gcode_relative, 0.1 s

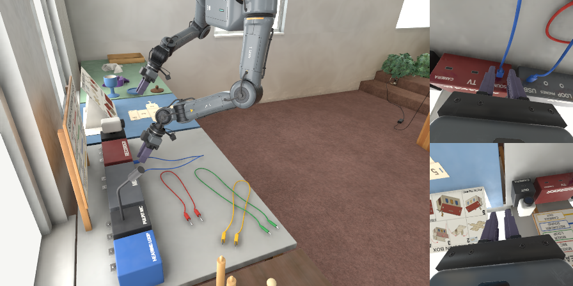R 377 -278 237, 57 6 -82, -9 100 1, 18. L 440 65 63, 54 1 -84, -1 100 0, 29. Base. Camera 533 1103 699, -33 -81 -49, -93 37 2

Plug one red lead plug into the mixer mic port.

T2 G91 G1 X-6.2 Y9.0 Z13.8 A0.0 B0.0 C-0.2 S28.7
